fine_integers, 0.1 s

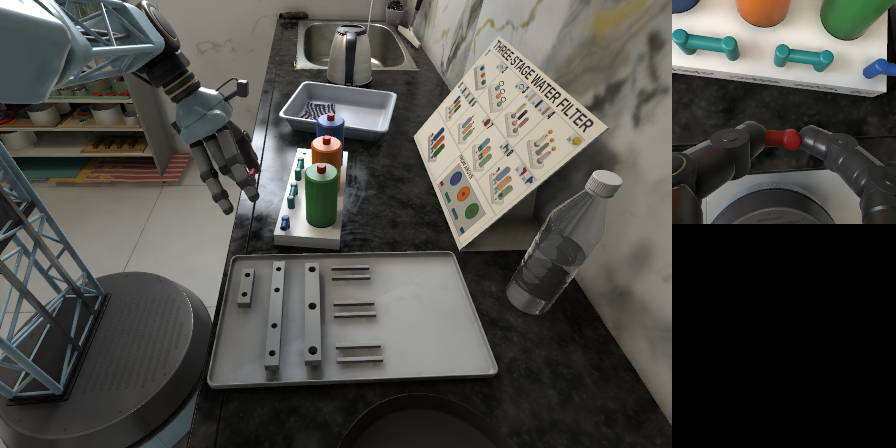R 519 -2 81, 50 -15 -85, -13 -99 10, 24, tips 0 -26 175, 30 99 175, 0 21 177, -30 96 176. Base. Camera 618 -618 516, 9 72 -69, 99 -10 3
51921,-206,8102,29045,-1491,7968,2377,0,-2560,17507,3034,9884,17462,0,2146,17742,-3034,9638,17617,0,0,0

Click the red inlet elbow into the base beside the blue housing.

53807,4745,8210,28791,-1745,8456,889,0,-1571,17179,3034,9616,17567,0,539,17100,-3034,9638,17628,-2,-1,0
